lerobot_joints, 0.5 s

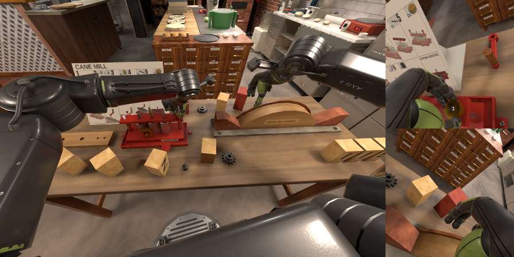R joints 124 76 -110 119 -108 77 -122, 456 -357 1005, 0 0 -100, 97 -26 0, 56, tips 15 11 124, 24 83 126, 6 82 125, -10 40 66, -21 39 59. L joints 100 1 -98 85 64 -93 105, 516 -55 934, 0 0 -100, -93 -37 0, 20, tips 15 -31 124, 23 -67 125, 6 -64 125, -10 -42 56, -22 -41 51. Torso joints 352. Base. Camera 97 -19 1317, 64 -15 -76, -23 -97 0
{"right_j1.pos": 123.9, "right_j2.pos": 76.1, "right_j3.pos": -109.8, "right_j4.pos": 118.5, "right_j5.pos": -107.9, "right_j6.pos": 77.5, "right_j7.pos": -121.8, "right_grip.pos": 59, "right_thumb_x.pos": 15.1, "right_thumb_y.pos": 11.0, "right_thumb_z.pos": 124.3, "right_index_x.pos": 23.6, "right_index_y.pos": 82.5, "right_index_z.pos": 125.6, "right_middle_x.pos": 5.9, "right_middle_y.pos": 82.5, "right_middle_z.pos": 125.2, "right_ring_x.pos": -9.9, "right_ring_y.pos": 40.1, "right_ring_z.pos": 66.2, "right_little_x.pos": -21.1, "right_little_y.pos": 39.0, "right_little_z.pos": 59.4, "left_j1.pos": 99.5, "left_j2.pos": 1.4, "left_j3.pos": -97.7, "left_j4.pos": 84.9, "left_j5.pos": 64.5, "left_j6.pos": -93.2, "left_j7.pos": 105.4, "left_grip.pos": 21, "left_thumb_x.pos": 15.3, "left_thumb_y.pos": -30.8, "left_thumb_z.pos": 123.9, "left_index_x.pos": 22.8, "left_index_y.pos": -67.3, "left_index_z.pos": 125.4, "left_middle_x.pos": 5.8, "left_middle_y.pos": -64.3, "left_middle_z.pos": 124.6, "left_ring_x.pos": -9.6, "left_ring_y.pos": -41.5, "left_ring_z.pos": 56.3, "left_little_x.pos": -21.7, "left_little_y.pos": -41.3, "left_little_z.pos": 51.0, "t1.pos": 351.7, "forward.pos": 0.0, "left.pos": 0.0, "turn_left.pos": 0.0}

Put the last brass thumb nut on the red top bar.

{"right_j1.pos": 123.9, "right_j2.pos": 76.2, "right_j3.pos": -109.8, "right_j4.pos": 118.5, "right_j5.pos": -107.9, "right_j6.pos": 77.4, "right_j7.pos": -121.9, "right_grip.pos": 59, "right_thumb_x.pos": 15.0, "right_thumb_y.pos": 11.2, "right_thumb_z.pos": 124.3, "right_index_x.pos": 23.5, "right_index_y.pos": 82.7, "right_index_z.pos": 125.6, "right_middle_x.pos": 5.9, "right_middle_y.pos": 82.9, "right_middle_z.pos": 125.2, "right_ring_x.pos": -10.0, "right_ring_y.pos": 40.1, "right_ring_z.pos": 65.7, "right_little_x.pos": -21.6, "right_little_y.pos": 39.1, "right_little_z.pos": 58.9, "left_j1.pos": 98.4, "left_j2.pos": 10.8, "left_j3.pos": -96.3, "left_j4.pos": 93.1, "left_j5.pos": 61.3, "left_j6.pos": -76.7, "left_j7.pos": 81.1, "left_grip.pos": 5, "left_thumb_x.pos": 20.5, "left_thumb_y.pos": -70.5, "left_thumb_z.pos": 103.2, "left_index_x.pos": 20.2, "left_index_y.pos": -43.3, "left_index_z.pos": 116.4, "left_middle_x.pos": 5.6, "left_middle_y.pos": -46.3, "left_middle_z.pos": 116.4, "left_ring_x.pos": -10.1, "left_ring_y.pos": -42.0, "left_ring_z.pos": 55.9, "left_little_x.pos": -21.6, "left_little_y.pos": -42.2, "left_little_z.pos": 51.2, "t1.pos": 351.7, "forward.pos": 0.0, "left.pos": 0.1, "turn_left.pos": 0.0}
